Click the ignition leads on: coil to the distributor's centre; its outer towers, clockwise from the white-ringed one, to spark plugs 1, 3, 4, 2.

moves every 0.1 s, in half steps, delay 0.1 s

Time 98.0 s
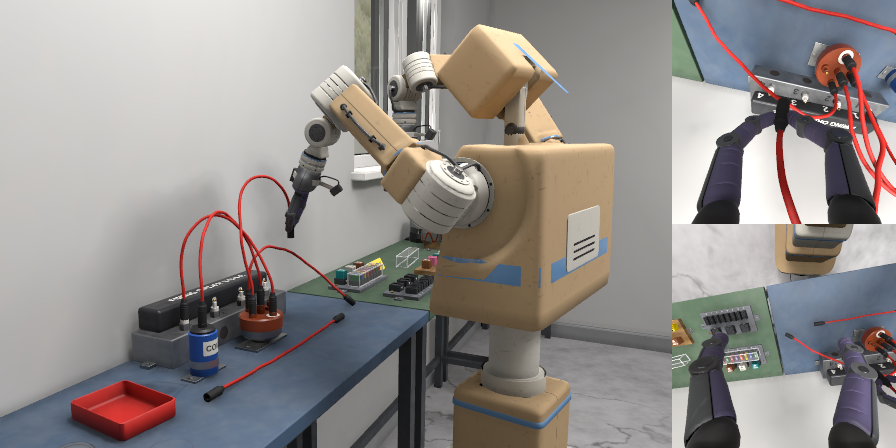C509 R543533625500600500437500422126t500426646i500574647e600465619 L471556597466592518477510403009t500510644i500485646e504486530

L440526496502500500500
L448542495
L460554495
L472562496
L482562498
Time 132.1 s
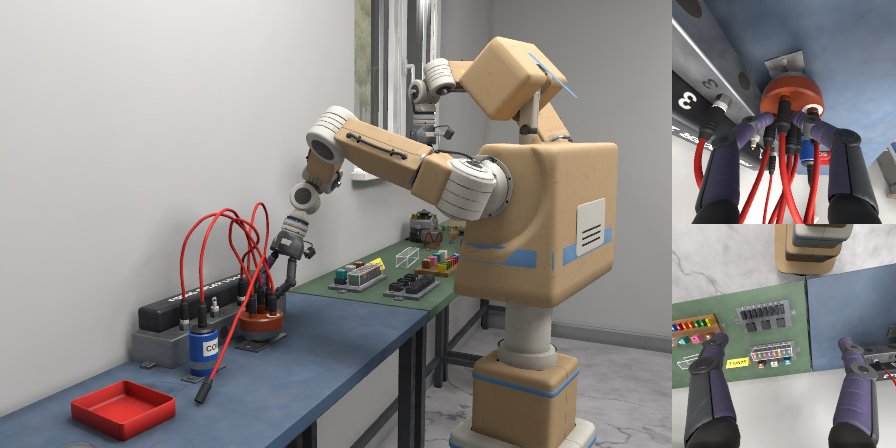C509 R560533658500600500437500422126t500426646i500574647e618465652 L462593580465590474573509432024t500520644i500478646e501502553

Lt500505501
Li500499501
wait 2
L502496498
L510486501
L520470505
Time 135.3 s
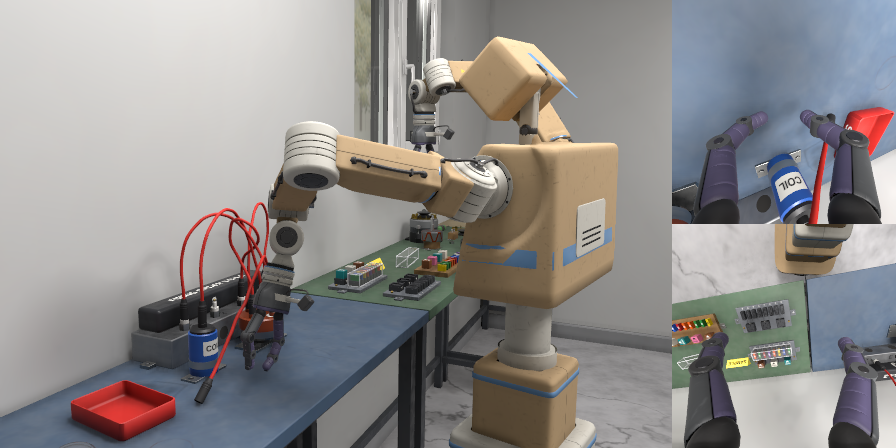C509 R560533658500600500437500422126t500426646i500574647e618465652 L464606511479593470452463420037t500527646i500473647e492511492

L478494471484534500500e500504498
L477492475484534500500
L479490479484534502500
L478490481486534502500
L478490483486536502500
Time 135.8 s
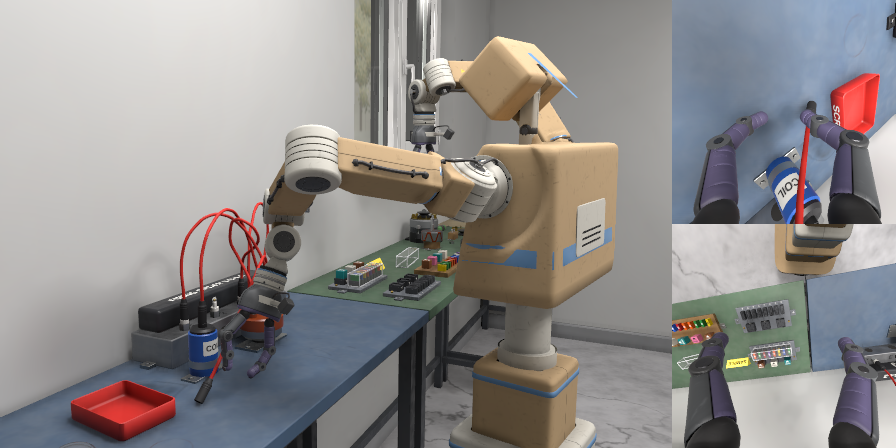C509 R560533658500600500437500422126t500426646i500574647e618465652 L456605504468588465429453447037t500527646i500473647e492512489

L480490485486536502500
L480490487488536502500e507516479
L479492489488536502500e510524469
L481494491488536502500e513530465
L485498494490536503500e515534464
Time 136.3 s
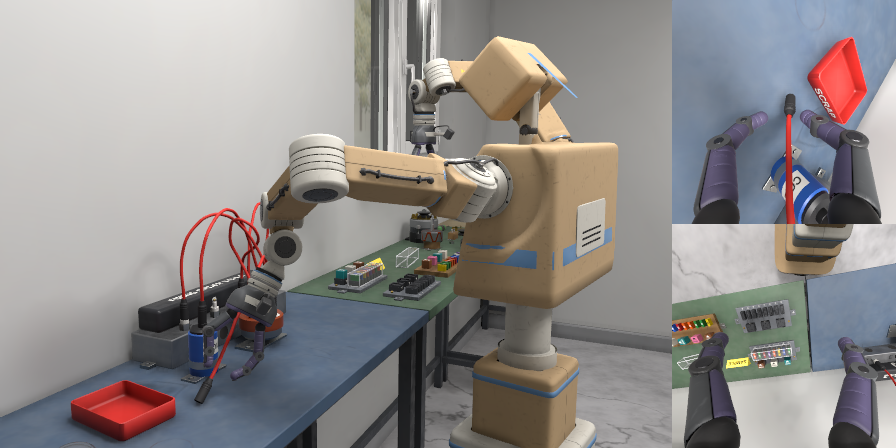C509 R560533657500600500437500422126t500426646i500574647e618465652 L449604500456583467417448480037t500527646i500473647e495515483

L487502494490536503500e519538460
L491502495494528501500
hold
L502496500500502502500
hold
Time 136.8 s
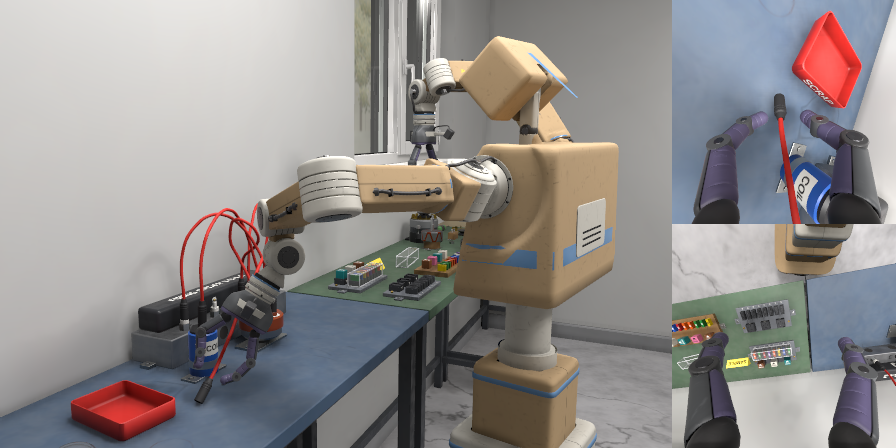C509 R560533657500600500437500422126t500426646i500574647e618465652 L446604499448581474415447502037t500527646i500473647e499523474

L504496501
hold
hold
L496512497504496497500t500496501i500505500
L491526495509492493500
L491526495509494495500t500496500i500506500e501514496
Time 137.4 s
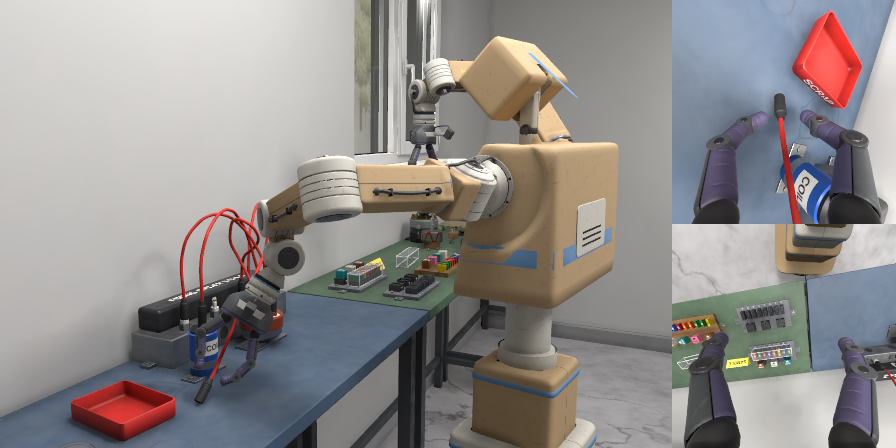C509 R560533657500600500437500422126t500426646i500574647e618465652 L446606499449582474415447500036t500526646i500474647e499523474

L495520495t500494500i500506500e502514498
L498510498t500494500i500506500e498508502
Lt500495500i500506500
Lt500494500i500506500
Lt500494500i500506500
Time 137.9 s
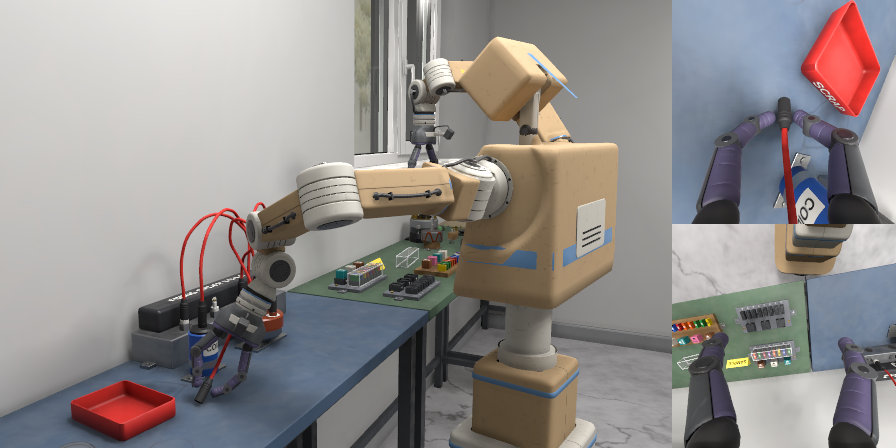C509 R560533658500600500437500422126t500426646i500574647e618466652 L443611498452584475414449496018t500518646i500483647e499525474

Lt500497500i500503500
Lt500493496i500513494
Lt500485492i500524487
Lt500479489i500532482
Li500530484
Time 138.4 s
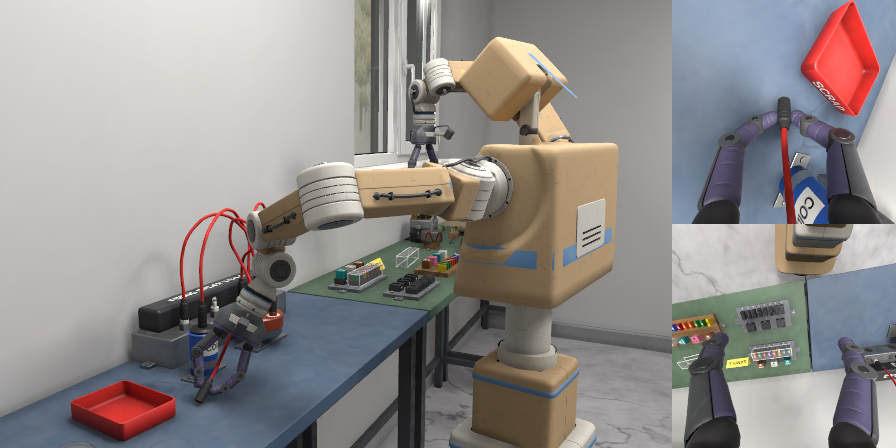C509 R560533657500600500437500422126t500426646i500574647e618466652 L443611498452584476414449496011t500515646i500487646e499525474

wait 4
L504496503
hold
hold
hold
L505478507502500498500t500469481i500543469
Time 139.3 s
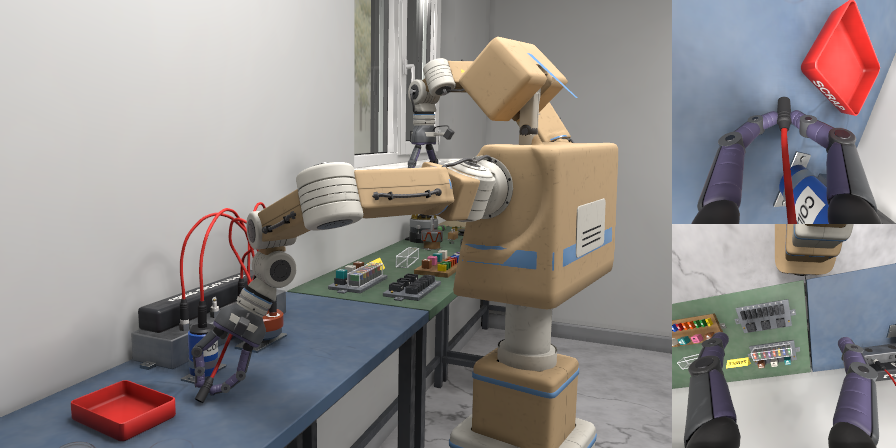C509 R560533658500600500437500422126t500426646i500574647e618466652 L444611498452584476414449496010t500514645i500487646e499525474

L508462517505498495500t500459469i500554449
L514458530512496485500t500458468i500554447
L517460541519494476500t500459469
L518462547524494473500t500462472i500554450
L518464549525494475500
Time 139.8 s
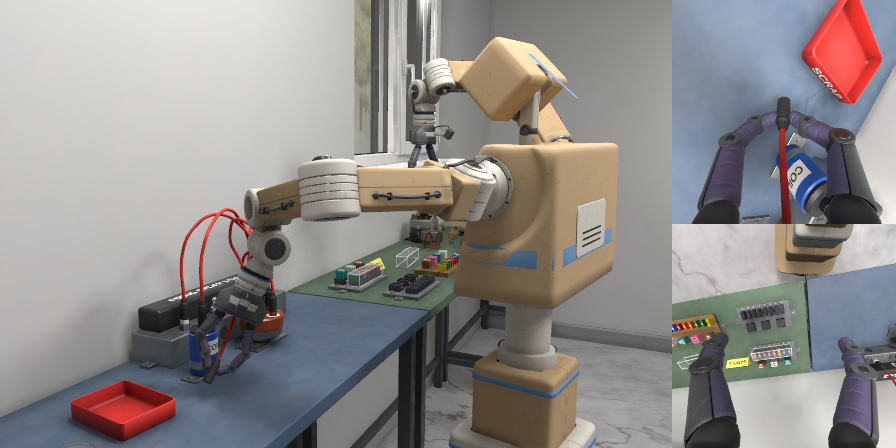C509 R560533658500600500437500422126t500426646i500574647e618466652 L446604504461591482409459489009t500512644i500487646e499522475

L518462551527494477500t500460470i500555446
L518460549529494478500t500462472i500554449
L520458549529494480500t500466477i500550458
L519452553531494482500t500471483i500545467
L517444553532492486500t500476487i500539475
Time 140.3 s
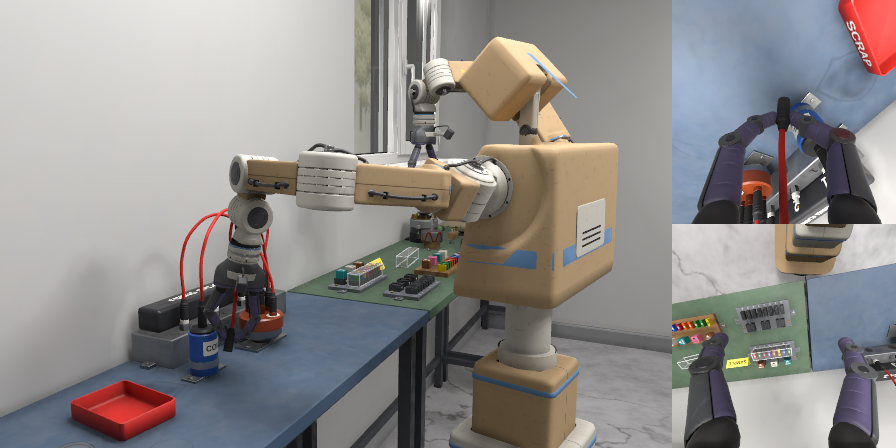C509 R560533657500600500437500422126t500426646i500574647e618466652 L451594519482598506404484477009t500512644i500487646e498519476

L515440552534490490500t500481491i500532482
L509438554533486496500t500478489i500535479
L503440557530484500500t500473486i500541473
L490460561520488503500t500478489i500534480
L478484562510494503500t500480490i500532482
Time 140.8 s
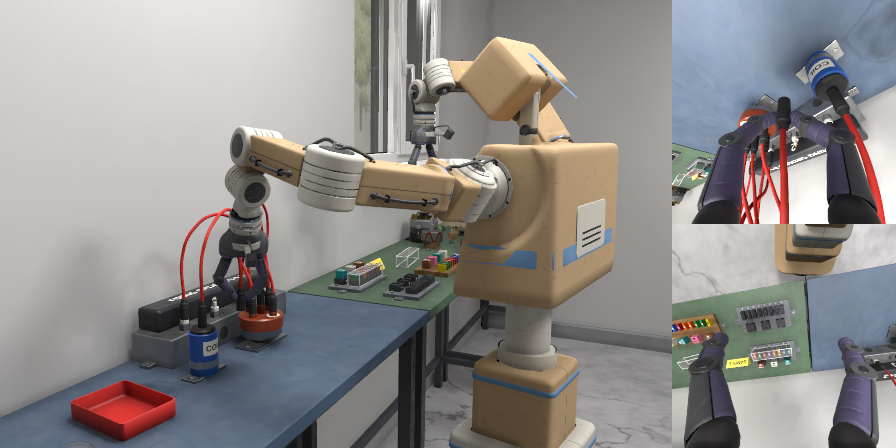C509 R560533657500600500437500422126t500426646i500574647e618466652 L453578535487593534407500464010t500514645i500487646e499518474

L473494565e473474553
L474498563t500477489i500535479
L474498561t500473485i500540473
L474500563
L474504563t500477488i500535479
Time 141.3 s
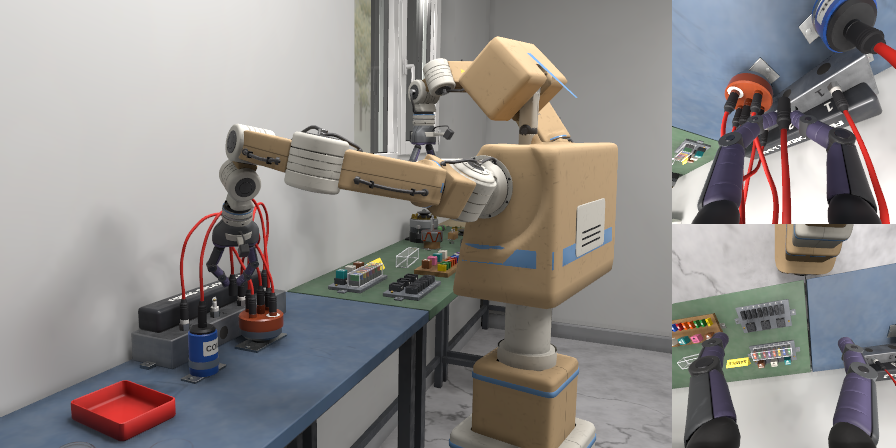C509 R560533658500600500437500422126t500426646i500574647e618465652 L446577552485592537408501461010t500514645i500487646e493513487

L476510557t500475487i500537476
L482518546t500477488i500535479
L487522535t500473485i500540473
L496514518t500472484
L501502504t500478489i500533481
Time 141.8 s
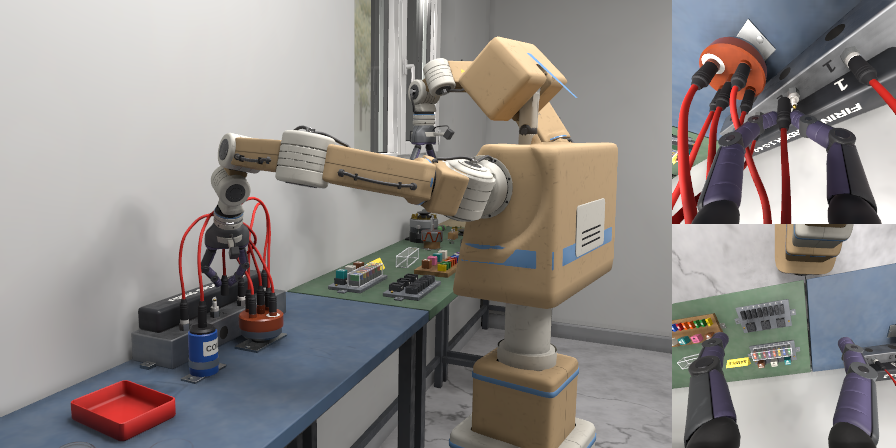C509 R560533658500600500437500422126t500426646i500574647e618465652 L439582566485592537408501461010t500514645i500487646e488512502

Lt500479489i500532482
hold
hold
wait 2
L489496511496500497500
L473498521495500495500
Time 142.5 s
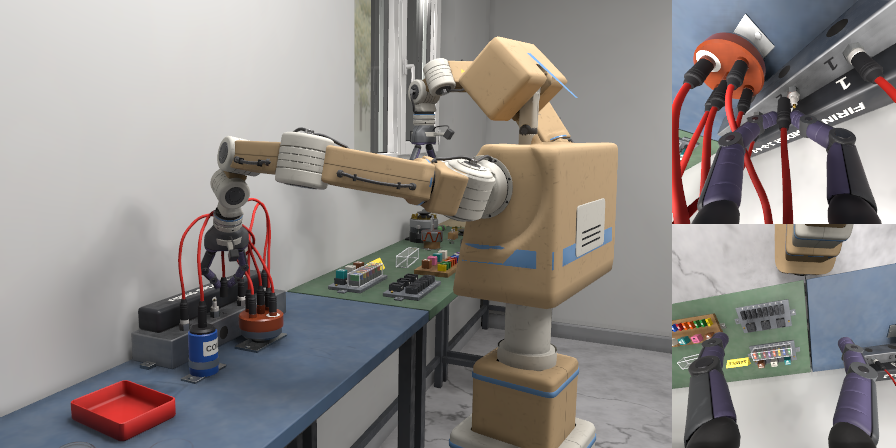C509 R560533658500600500437500422126t500426646i500574647e618465652 L439582567485591537408500461010t500514645i500487646e488513502

L473498525495500495500t500476488i500535479
L479500519494500497500t500472484i500540473
L491504509t500468481i500545467
L499506504t500465476i500549460
L506508499t500469481i500544468
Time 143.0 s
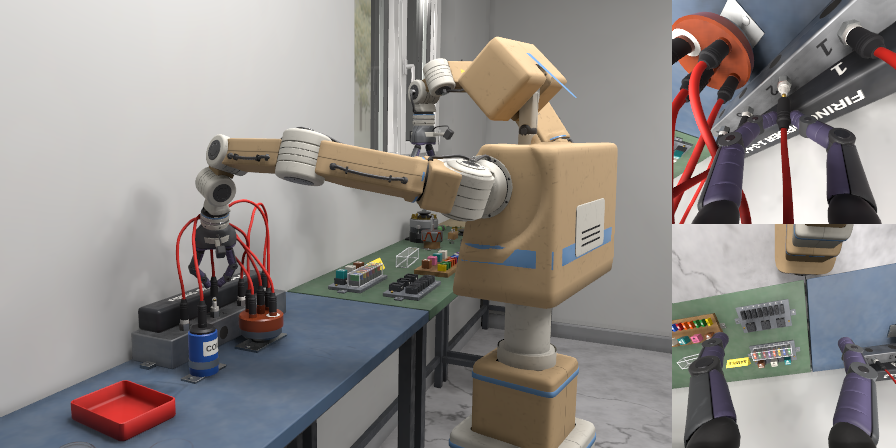C509 R560533658500600500437500422126t500426646i500574647e618465652 L432583571488593534408502462010t500513645i500487646e487512518

L506510499t500475486i500538476
L504510501t500480490i500532482
L504510501
L506514501
L506516501
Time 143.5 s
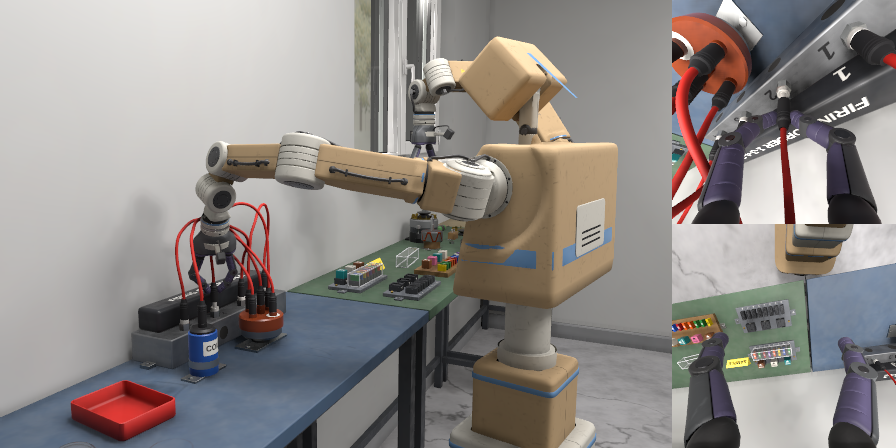C509 R560533658500600500437500422126t500426646i500574647e618465652 L432587571488593534408502462010t500514645i500487646e487514518

L504520499t500477488i500535479
L504524499t500473484i500540473
L504528499t500469481i500545467
L504532499t500465477i500548461
L504528499t500462474i500552455
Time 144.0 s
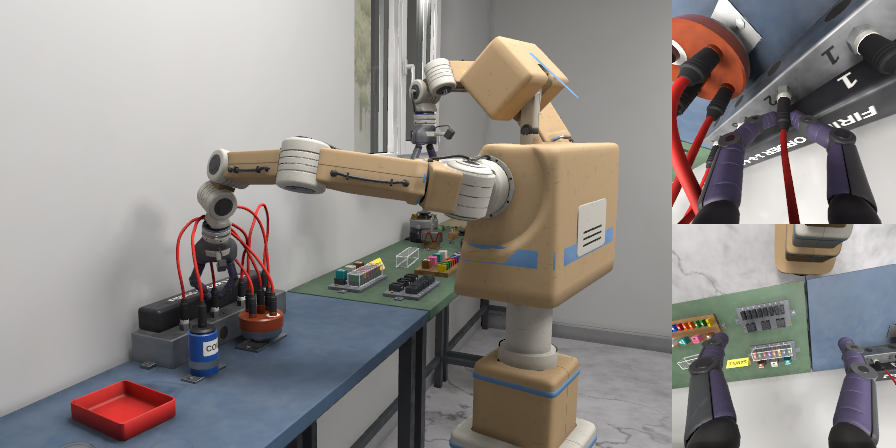C509 R561533657500600500437500422126t500426646i500574647e618465652 L432590571487593534408502461009t500513644i500487645e486516517

L504524499t500459469i500554449
L504510499i500553450
L504498499
L504498499
L504498499
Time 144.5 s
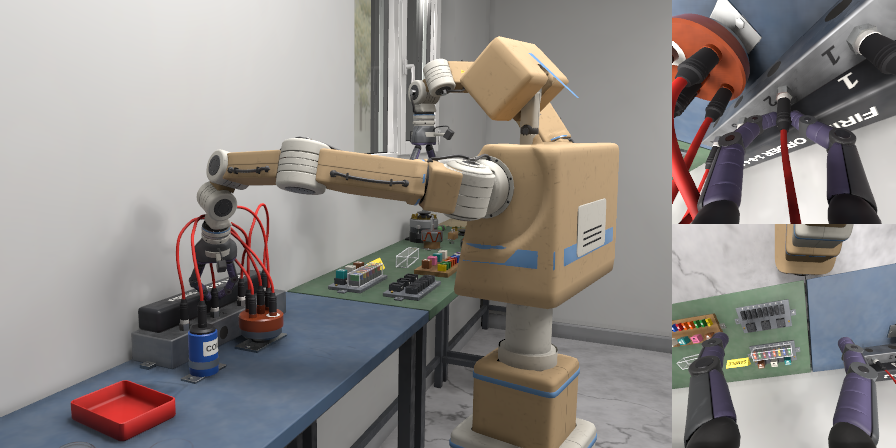C509 R560534658500600500437500422126t500426646i500574647e618466652 L432590572488593534408502462008t500513644i500488644e486516518

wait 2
Lt500467479i500546465
Lt500488495i500519492
L504498499t500501500i500500501
Lt500503500i500498500
Lt500504500i500496500
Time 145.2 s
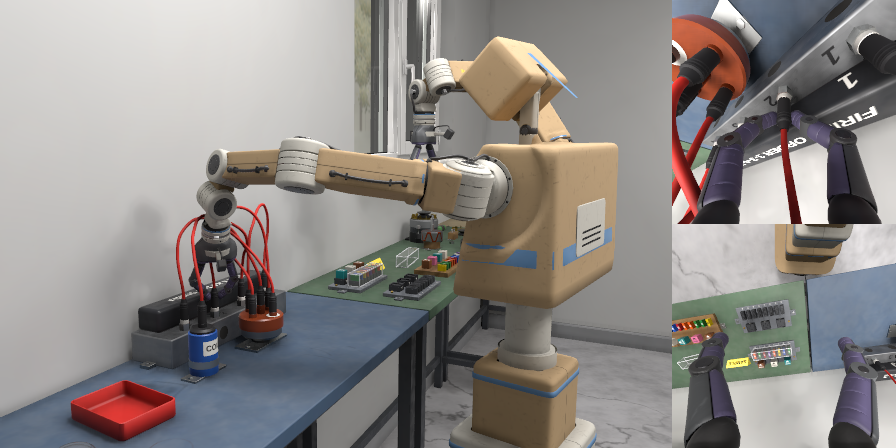C509 R560533657500600500437500422126t500426646i500574647e618465652 L432590572488593534408502462012t500515645i500486646e486516518

Lt500518500i500482500
Lt500519501i500478500
Li500485501
Lt500516503i500494501
Lt500517503i500500501
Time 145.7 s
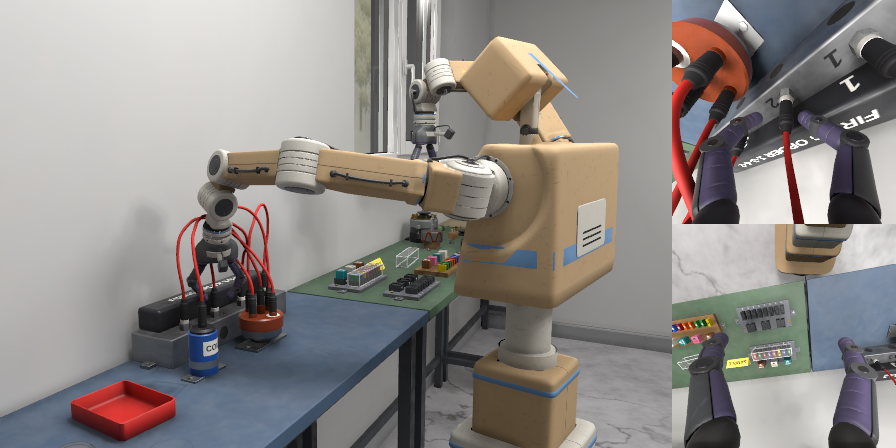C509 R561533657500600500437500422126t500426646i500574647e618465652 L433591571488594533408502461042t500525644i500466646e486516517

Lt500518503i500501500
Lt500520503
L496492499t500521502
L499480490t500522502
L505466480t500522502
L512458467t500520501
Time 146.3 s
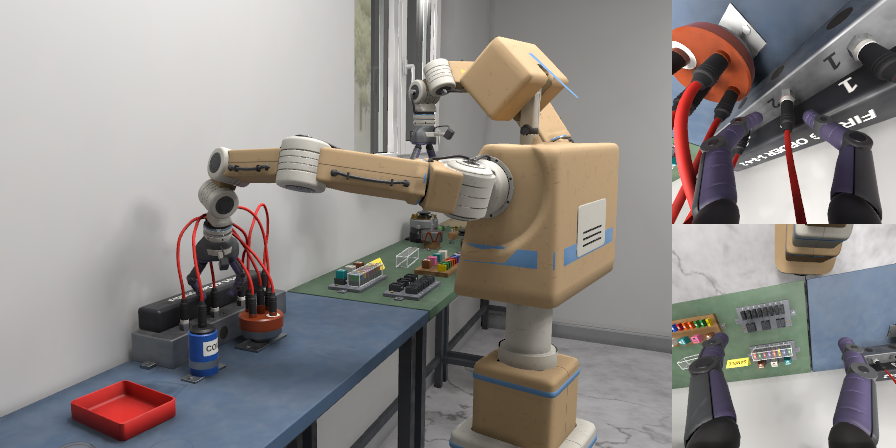C509 R560533658500600500437500422126t500426646i500574647e618466652 L434589570489594533408503461049t500533646i500467646e486516516

L522462455
L531472446t500492500
L536482442t500486500e512494437
L536490440t500487500e517496436
L536496440500500498500t500493499
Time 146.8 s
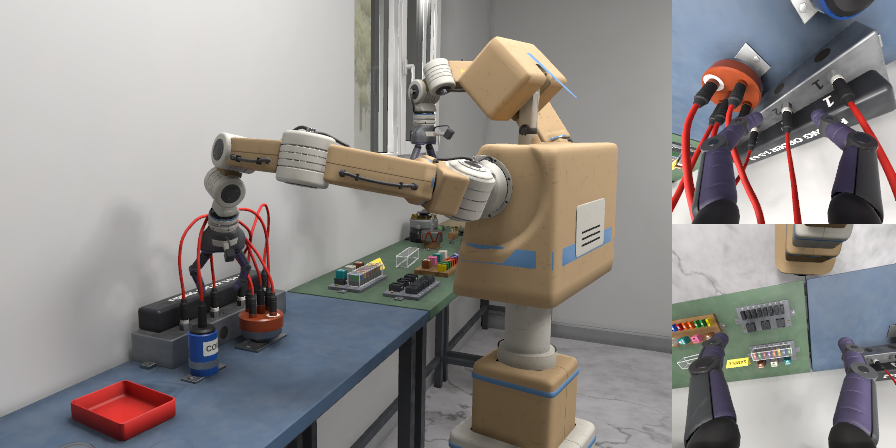C509 R560533657500600500437500422126t500426646i500574647e618465652 L440582556487593534408501461054t500538647i500467646e489512499

L534496442
L532496444
L534498442
L534496444
L534494442
